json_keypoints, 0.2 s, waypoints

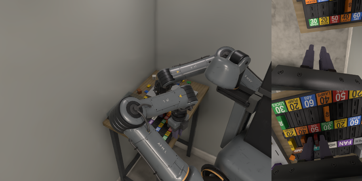R 530 -56 67, 0 1 -100, -31 95 1, 19. L 340 20 122, 0 0 -100, 0 -100 0, 19. Base. Camera -74 531 948, 63 -44 -64, -61 -79 -7
{"right": {"points": [530.3, -57.6, 186.6, 535.9, -74.8, 66.4, 524.0, -37.9, 66.8]}, "left": {"points": [340.8, 20.7, 242.4, 340.4, 1.1, 122.4, 340.4, 39.8, 122.4]}, "base": [0.0, 0.0, 0.000]}

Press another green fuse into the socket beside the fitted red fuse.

{"right": {"points": [530.3, -57.6, 191.1, 536.0, -74.8, 70.9, 524.0, -38.0, 71.3]}, "left": {"points": [340.8, 20.7, 242.3, 340.4, 1.1, 122.3, 340.4, 39.8, 122.3]}, "base": [0.0, -0.1, 0.000]}
